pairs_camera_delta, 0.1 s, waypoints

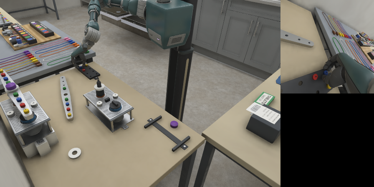R -367 -166 1271, 3 80 61, -100 -3 8, 17, tips 14 31 124, 24 62 125, 6 65 125, -10 40 66, -22 39 59. Base. Camera 1458, -1 -80 -60

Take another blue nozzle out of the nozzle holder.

position x=+0 y=+3 z=+5 rotation rx=+0.4 ry=+0.5 rz=+0.6 grip=-11 thumb thumb_x=+1 thumb_y=+8 thumb_z=-2 index index_x=-1 index_y=-5 index_z=-2 middle middle_x=+0 middle_y=-2 middle_z=-1 ring ring_x=+0 ring_y=+0 ring_z=-3 little little_x=+1 little_y=+0 little_z=-3 | base forward=+0 left=+0 turn_left=+0.0
